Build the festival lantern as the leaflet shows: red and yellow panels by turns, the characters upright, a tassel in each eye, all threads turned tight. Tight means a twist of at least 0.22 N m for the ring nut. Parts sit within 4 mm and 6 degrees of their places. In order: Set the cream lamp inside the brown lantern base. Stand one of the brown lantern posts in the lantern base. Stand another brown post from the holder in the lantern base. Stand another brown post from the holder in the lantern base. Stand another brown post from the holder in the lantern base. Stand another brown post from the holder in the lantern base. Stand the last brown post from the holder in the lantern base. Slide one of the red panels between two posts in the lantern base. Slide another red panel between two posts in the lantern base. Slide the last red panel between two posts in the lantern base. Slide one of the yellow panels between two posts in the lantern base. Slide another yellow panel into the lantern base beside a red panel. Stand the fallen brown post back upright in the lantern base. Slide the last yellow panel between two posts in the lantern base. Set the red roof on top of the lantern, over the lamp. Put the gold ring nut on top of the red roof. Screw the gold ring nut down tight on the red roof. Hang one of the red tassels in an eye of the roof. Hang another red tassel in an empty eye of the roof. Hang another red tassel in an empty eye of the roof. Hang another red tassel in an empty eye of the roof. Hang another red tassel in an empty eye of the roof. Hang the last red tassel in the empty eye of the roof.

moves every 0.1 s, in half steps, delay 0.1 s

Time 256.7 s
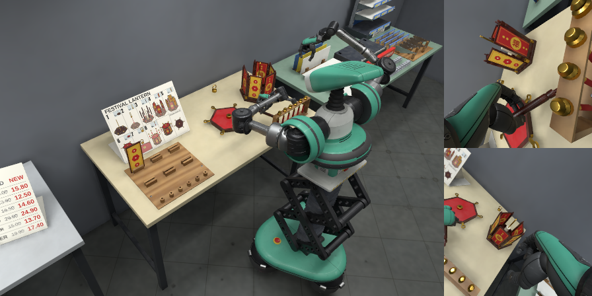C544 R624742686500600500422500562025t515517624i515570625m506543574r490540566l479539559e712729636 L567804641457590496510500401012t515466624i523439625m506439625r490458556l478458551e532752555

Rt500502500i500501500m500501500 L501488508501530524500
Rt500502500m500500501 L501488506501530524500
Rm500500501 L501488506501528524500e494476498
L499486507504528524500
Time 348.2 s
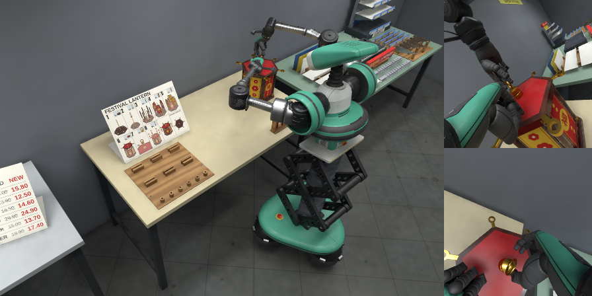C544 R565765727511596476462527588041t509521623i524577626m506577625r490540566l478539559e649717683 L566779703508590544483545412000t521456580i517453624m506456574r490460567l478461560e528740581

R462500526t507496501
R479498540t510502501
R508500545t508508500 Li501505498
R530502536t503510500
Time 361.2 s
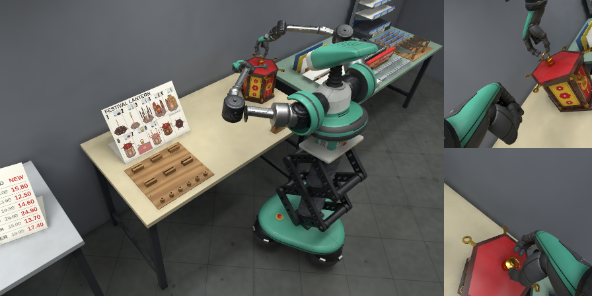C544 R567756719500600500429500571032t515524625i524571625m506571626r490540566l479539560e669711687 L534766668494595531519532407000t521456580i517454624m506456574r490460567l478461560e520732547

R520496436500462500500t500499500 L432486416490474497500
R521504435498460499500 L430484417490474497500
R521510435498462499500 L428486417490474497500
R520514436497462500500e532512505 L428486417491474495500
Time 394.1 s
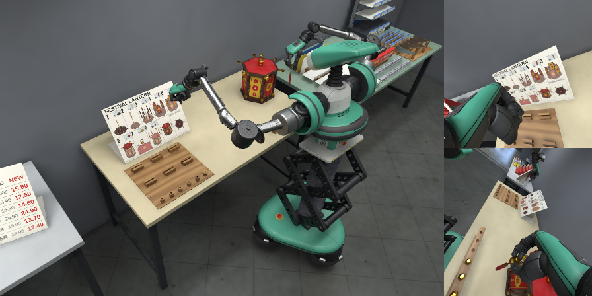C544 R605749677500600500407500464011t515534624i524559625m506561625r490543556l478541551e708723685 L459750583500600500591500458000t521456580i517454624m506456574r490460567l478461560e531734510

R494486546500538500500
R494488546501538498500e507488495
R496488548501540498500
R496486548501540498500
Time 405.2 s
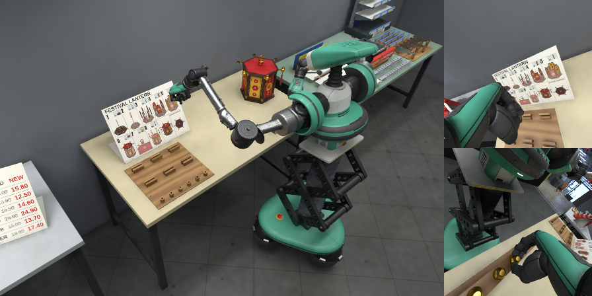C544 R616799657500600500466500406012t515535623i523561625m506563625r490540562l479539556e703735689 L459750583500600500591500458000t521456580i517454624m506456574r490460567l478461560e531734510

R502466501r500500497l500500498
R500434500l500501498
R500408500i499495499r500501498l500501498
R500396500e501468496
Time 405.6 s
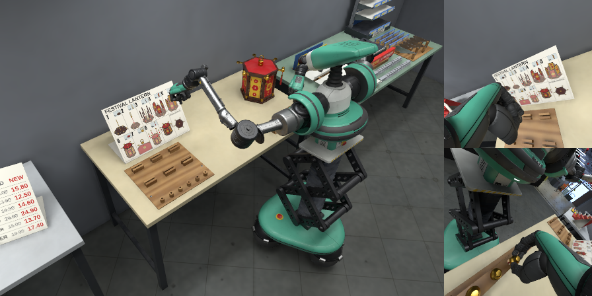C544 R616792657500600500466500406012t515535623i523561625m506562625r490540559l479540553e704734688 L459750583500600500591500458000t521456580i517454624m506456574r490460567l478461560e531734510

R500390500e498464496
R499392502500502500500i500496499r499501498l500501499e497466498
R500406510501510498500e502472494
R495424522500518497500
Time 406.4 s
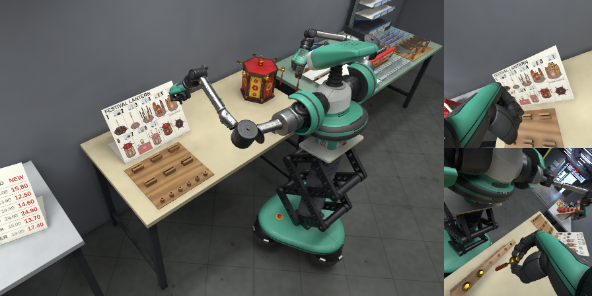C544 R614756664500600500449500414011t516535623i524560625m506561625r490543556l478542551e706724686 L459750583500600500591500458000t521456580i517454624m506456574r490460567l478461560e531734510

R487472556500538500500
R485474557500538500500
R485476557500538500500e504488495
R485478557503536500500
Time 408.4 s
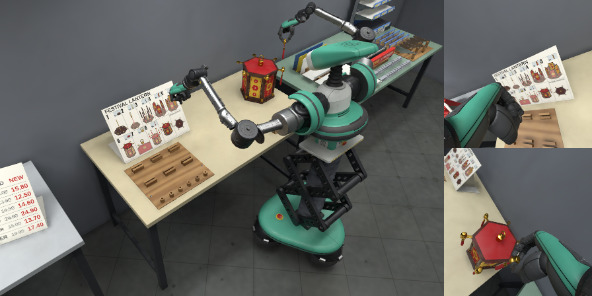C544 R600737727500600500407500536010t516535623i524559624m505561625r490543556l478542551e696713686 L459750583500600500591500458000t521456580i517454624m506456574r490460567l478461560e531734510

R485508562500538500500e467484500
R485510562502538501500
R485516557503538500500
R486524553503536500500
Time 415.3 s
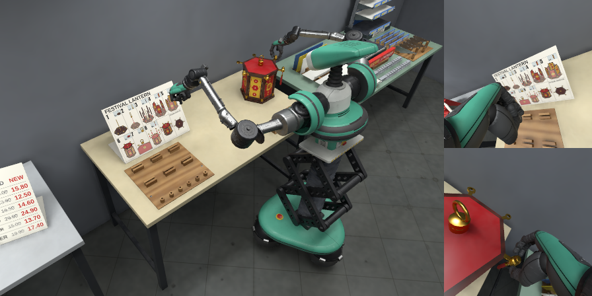C544 R594777748500600500436500577028t515526624i523569625m507569625r490542559l479540554e686720690 L459750583500600500591500458000t521456580i517454624m506456574r490460567l478461560e531734510

Rr500498504l500500502
Rt500500501
Rl500500502
R501494498t500499500i500501500m500501500r500501501l500500502
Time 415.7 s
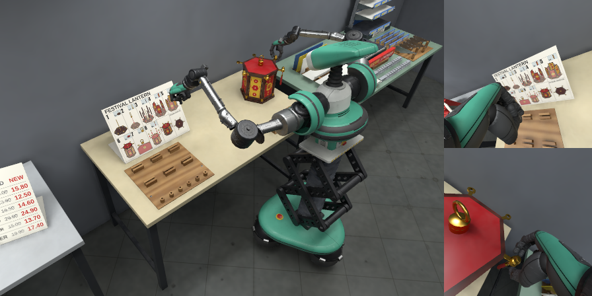C544 R594777748500600500436500577028t515525624i523568625m507568625r490539564l478539557e686720690 L459750583500600500591500458000t521456580i517454624m506456574r490460567l478461560e531734510

R502472494500498500500r500501501
R504452488500494500500r500501501
R509454472500482500500
R516468457500470500500
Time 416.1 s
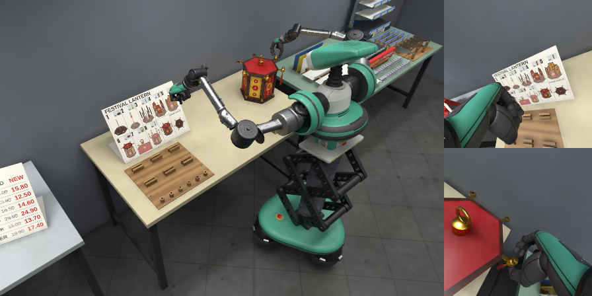C544 R594772747500600501435499576030t515524624i523569625m507569625r490540565l478539559e687719690 L459750583500600500591500458000t521456580i517454624m506456574r490460567l478461560e531734510

R521478448500464500500
R523484445498462499500
R522486443498462499500e540504491
R520488442499462502500e539502490
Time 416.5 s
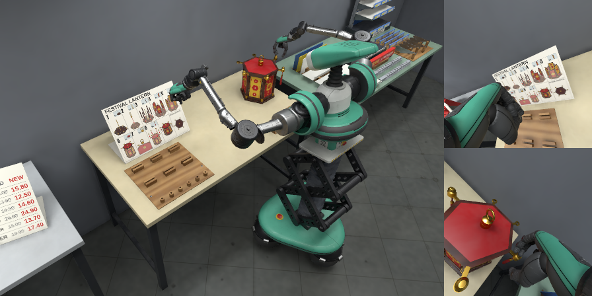C544 R598766736500600501419500558030t515524624i523569625m507569625r490540566l478539559e696720688 L459750583500600500591500458000t521456580i517454624m506456574r490460567l478461560e531734510

R520490442499462502500e537512491
R522492443498464499500e535514492
R522494443498464499500e529512492
R522496443500462500500
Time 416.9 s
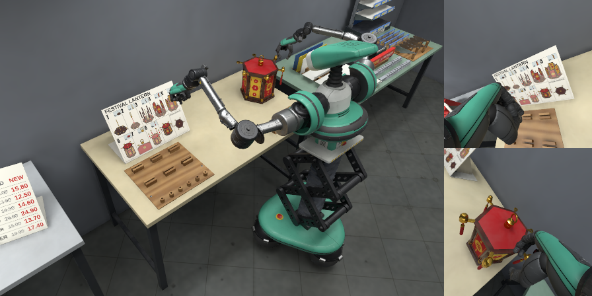C544 R602764724500600501406500534030t515524624i523569625m507569625r490540566l478539559e704722686 L459750583500600500591500458000t521456580i517454624m506456574r490460567l478461560e531734510

R523500442499462502500
R523502442497462500500
R522506443498464499500
R521512445498464499500
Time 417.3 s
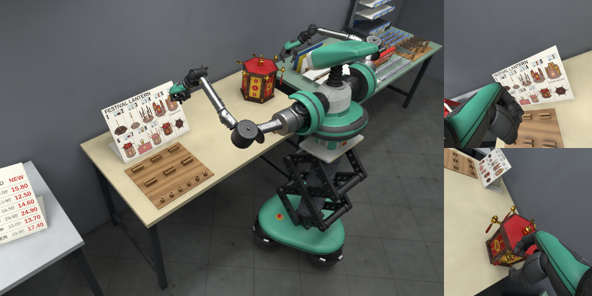C544 R607764712499600501400499507030t515524624i523569625m507569625r490540566l478539559e710725684 L459750583500600500591500458000t521456580i517454624m506456574r490460567l478461560e531734510

R521514445500464500500
R522516443500462500500
R521516445498462499500
R521518445497464500500
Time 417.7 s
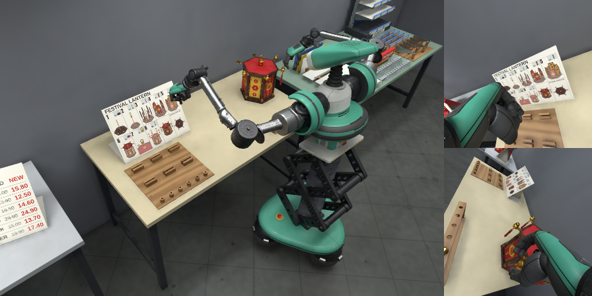C544 R611767700500600501402500480030t515524624i523569625m507569625r490540566l478539559e714728683 L459750583500600500591500458000t521456580i517454624m506456574r490460567l478461560e531734510

R521520445497464500500
R519520446500464500500e508502496
R521520448500462500500 Le499502502
R519520446500462500500e506504499
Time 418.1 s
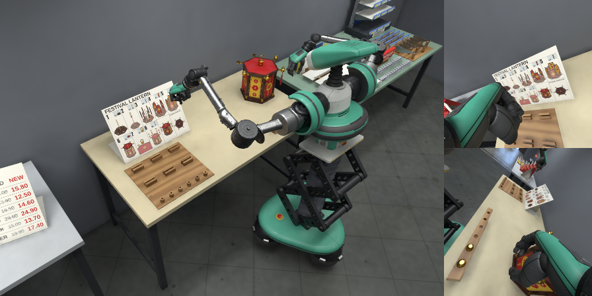C544 R615771689500600500411500455030t515524624i523569625m507569625r490540566l478539559e716730682 L459750583500600500591500458000t521456580i517454624m506456574r490460567l478461560e531734510

R521526448498464499500e503506500
R520522449500464500500e502500501
R521530448498464499500e499504502
R520528449498462499500
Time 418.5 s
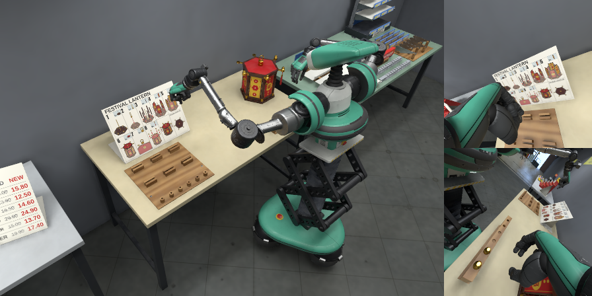C544 R620776678500600501427500432030t515524624i523569625m507569625r490540566l478539559e717731681 L459750583500600500591500458000t521456580i517454624m506456574r490460567l478461560e531734510

R517532455500462500500
R515538458500464500500
R512540466500472500500
R509536476497480500500
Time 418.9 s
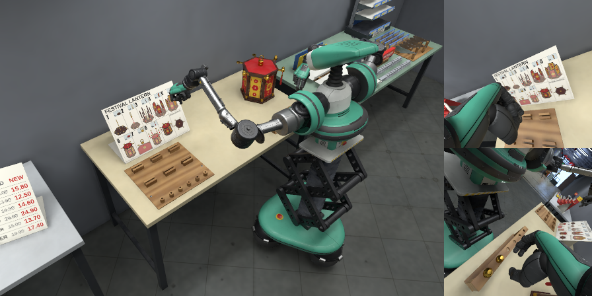C544 R623782669500600501445501416030t515524624i523569625m507569625r490540566l478539559e716732682 L459750583500600500591500458000t521456580i517454624m506456574r490460567l478461560e531734510

R506526489
R502516497500496500500
hold
hold
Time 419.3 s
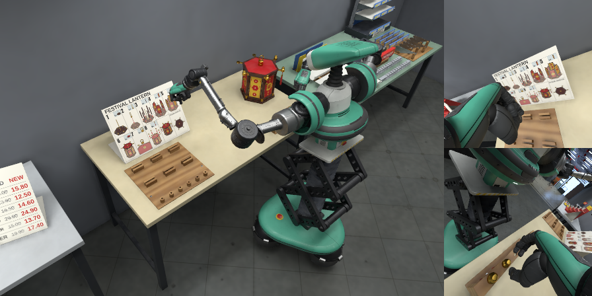C544 R624789664500600500456500410030t515524624i523569625m507569625r490540566l478539559e714733683 L459750583500600500591500458000t521456580i517454624m506456574r490460567l478461560e531734510

hold
R505518504
R509536505t500502500i500498500m500498500
R508542503t500508500i500493500m500492500
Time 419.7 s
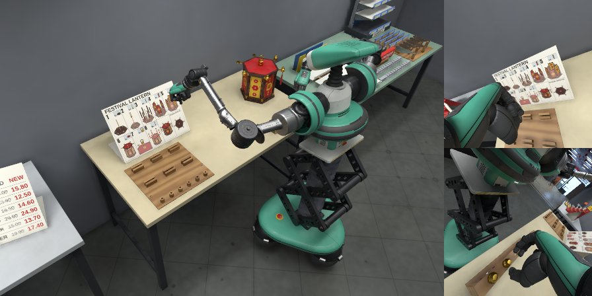C544 R625791665500600500456500410030t515524624i523569625m507569625r490540566l478539559e715734683 L459750583500600500591500458000t521456580i517454624m506456574r490460567l478461560e531734510

R504538501t500511500i500489500m500489500
R501524498t501502500i500499500m500499500
Rt501504499i500500499m499499499r500500499l501500499
Rt501503498i500500499r500500497l501500497
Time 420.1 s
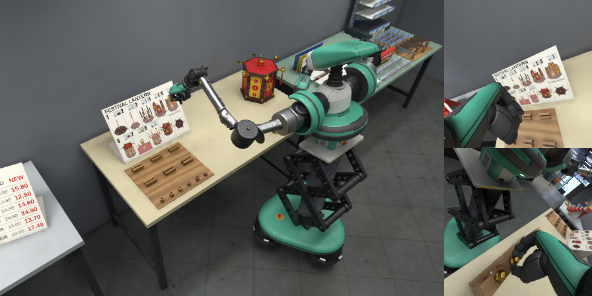C544 R625798665500600500456500410015t515532624i523562625m507563625r490540566l478539559e715736683 L459750583500600500591500458000t521456580i517454624m506456574r490460567l478461560e531734510

Rt500506498i500496499m500496499
R502500501m500495499r500500497l500500497
Rt500504500m500494499r500500497
R502494501t501505499i499497500m500493498l500501498
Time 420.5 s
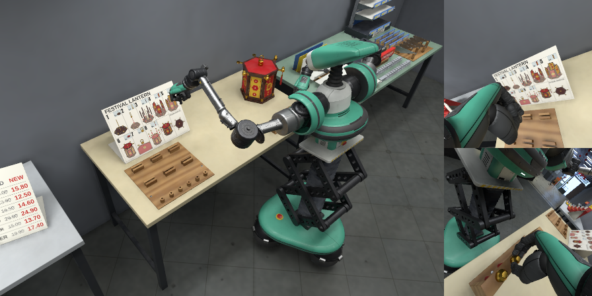C544 R625799665500600500456500410013t515535623i524561624m506564625r490540563l479539556e715736683 L459750583500600500591500458000t521456580i517454624m506456574r490460567l478461560e531734510

R500466503t501507499r500500497l501501498e504488498
R500432503t501507498i499496499m500493497l501501498e505480497
R502404501t500506498i500497499m500494498r500501497l500501498e507476495
R501390498t500505498i500498499
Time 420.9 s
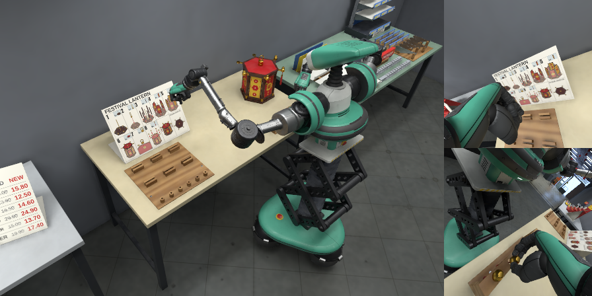C544 R625792665500600500456500410012t516535623i523560625m506563625r490540559l479540553e715734683 L459750583500600500591500458000t521456580i517454624m506456574r490460567l478461560e531734510

R500384500t500507498l500501498
R500390503t500508498r499501499
R502414517500510500500t501509498i500498500m499494498
R506442535498524499500i500497499m499493497r500501499
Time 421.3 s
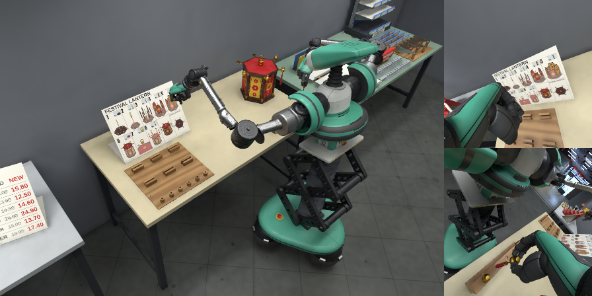C544 R626768665500600500456500410012t516535623i523560625m507563626r490541557l479542551e716729682 L459750583500600500591500458000t521456580i517454624m506456574r490460567l478461560e531734510

R510468551498534499500i499496499r500501499
R511482560500536500500m500492497
R512490563501538498500t500505499i500498500m500494498
R510492561501538498500
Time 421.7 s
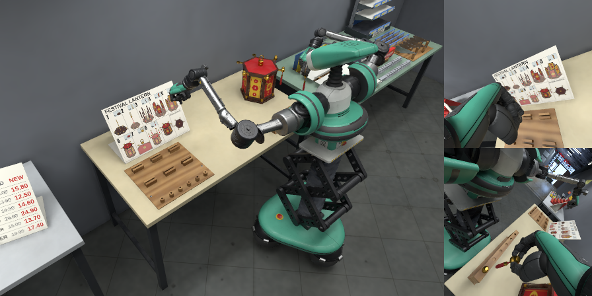C544 R628760675500600500438500422011t516535624i523560625m506563626r490542556l479542551e720729680 L459750583500600500591500458000t521456580i517454624m506456574r490460567l478461560e531734510

R510494561500540500500
R512494563500540500500t500506498
R511494557500536500500
R509494550500530500500
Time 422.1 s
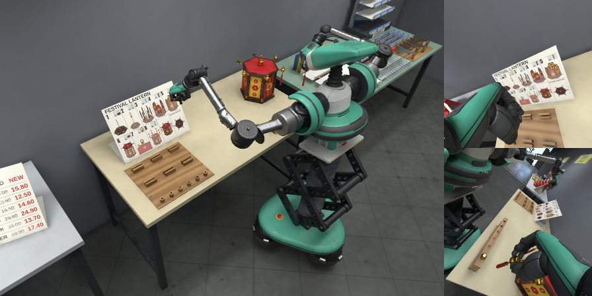C544 R630758688500600499418500443011t516535624i524560625m506562626r490542556l479542551e724732677 L459750583500600500591500458000t521456580i517454624m506456574r490460567l478461560e531734510

R505496529503518500500
hold
R500500500
hold
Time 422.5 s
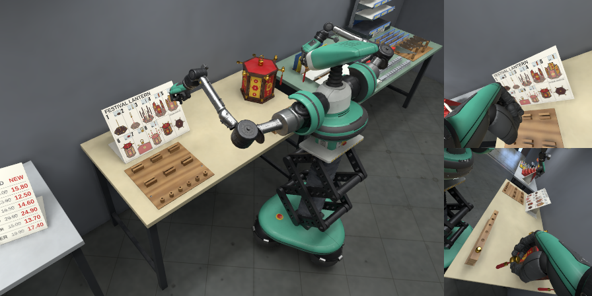C544 R632757695500600500411500455011t516535624i524560625m506562626r490542556l479542551e725732676 L459750583500600500591500458000t521456580i517454624m506456574r490460567l478461560e531734510

B500500501
B500502509
B500504523
B499507540
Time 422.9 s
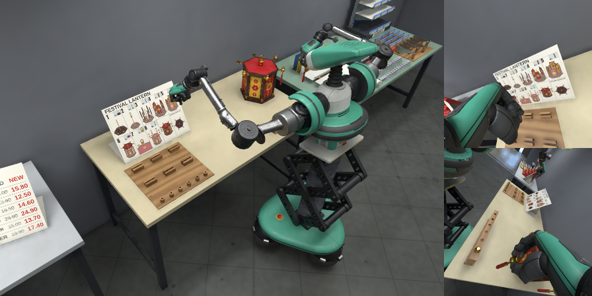C544 R629758695500600500411500453011t516535624i524560625m506562626r490542556l479542551e724732676 L459750580500600500591500460000t521456580i517454624m506456574r490460567l478461560e531734509

B499510554
B499513564
B498513570
B498513570
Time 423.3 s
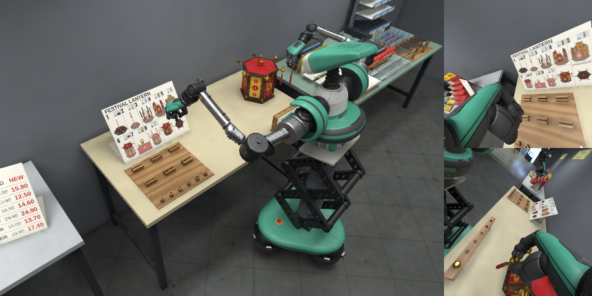C544 R606758687500600500420500440011t516535624i524560625m506562626r490542556l479542551e705732684 L457750546500600500597500475000t521456580i517454624m506456574r490460567l478461560e539734491

B498512565
B499510556
B499508544
B500505528
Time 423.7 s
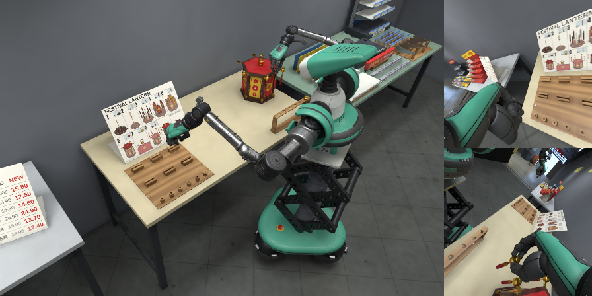C544 R584757674500600501433501426011t516535624i524560625m506562626r490542556l479542551e680732690 L463750508500600501600500493000t521456580i517454624m506456574r490460567l478461560e554734468

B500502512
hold
hold
hold
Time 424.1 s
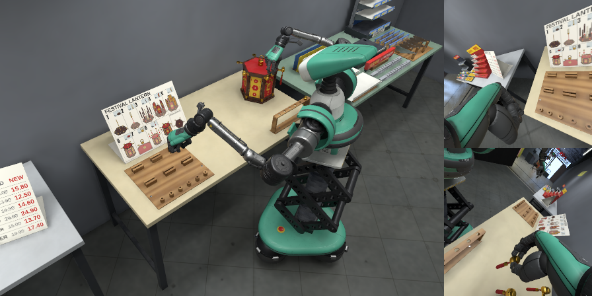C544 R579758672500600501435501424011t516535624i524560625m506562626r490542556l479542551e673732691 L464750502500600500600500497000t521456580i517454624m506456574r490460567l478461560e559734463

hold
R497496500500502500500
R482486514500514500500
R468474528500526500500
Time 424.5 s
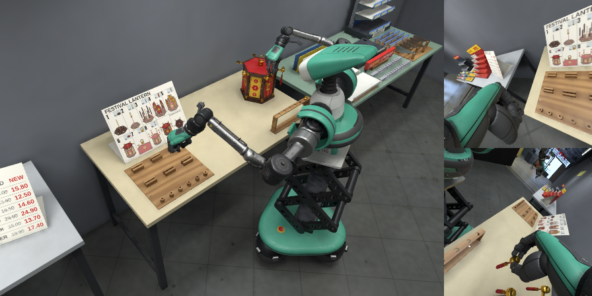C544 R579757672500600500434500425011t516535624i524560625m506562626r490542556l479542551e673732691 L464750502500600500600500496000t521456580i517454624m506456574r490460567l478461560e558734463

R459466536500534500500
R455462541500538500500
R457462545500540500500
R462464549502540501500t500508497i499498499
